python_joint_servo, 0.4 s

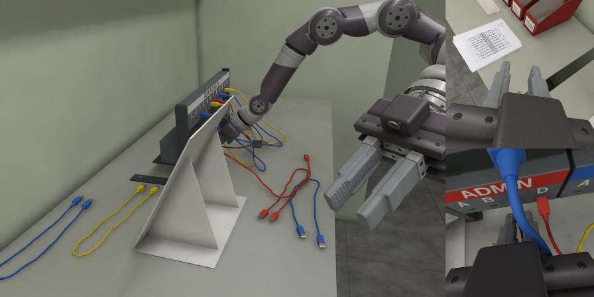R joints -3 61 26 64 7 -16 -6, 678 -165 87, 71 0 -71, 1 -100 1, 14. L joints 55 0 18 135 -9 -32 4, 318 526 364, 55 64 -53, 76 -65 -1, 29. Torso joints 788. Base. Camera 364 848 563, 24 -88 -41, -97 -26 -1
right.servo_j([-0.050, 1.058, 0.450, 1.125, 0.128, -0.275, -0.097])
right.gripper.move(0.014)
left.servo_j([0.958, 0.005, 0.318, 2.356, -0.153, -0.552, 0.071])
left.gripper.move(0.029)
torso.move(0.788)
base.move(0.000, 0.000, 0.000)

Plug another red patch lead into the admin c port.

right.servo_j([-0.052, 1.009, 0.488, 1.179, 0.115, -0.328, -0.083])
right.gripper.move(0.000)
left.servo_j([0.963, 0.002, 0.317, 2.360, -0.163, -0.554, 0.077])
